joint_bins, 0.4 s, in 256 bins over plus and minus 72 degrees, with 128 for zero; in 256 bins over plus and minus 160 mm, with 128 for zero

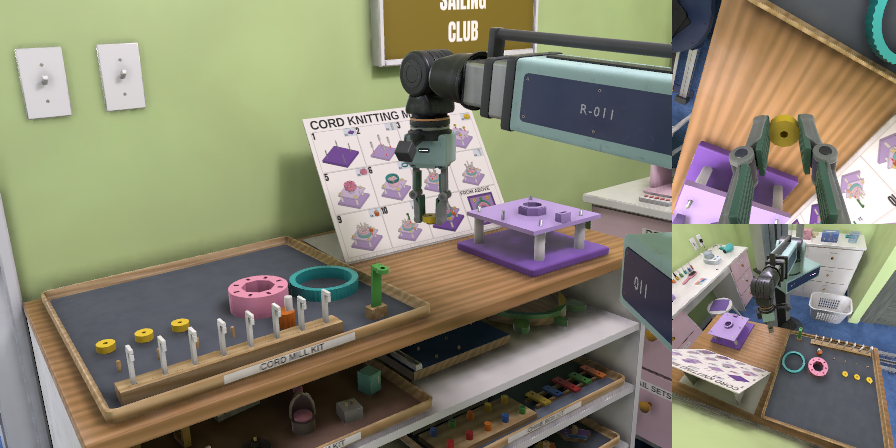R joints 54 96 25 26 0 -96 -116, 348 -410 131, 1 1 -100, 88 -47 0, 24. Torso joints 614. Base. Camera 471 619 421, 3 -96 -28, -100 -2 -5

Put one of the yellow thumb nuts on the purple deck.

150 131 122 122 128 126 79 0 128 128 128 128
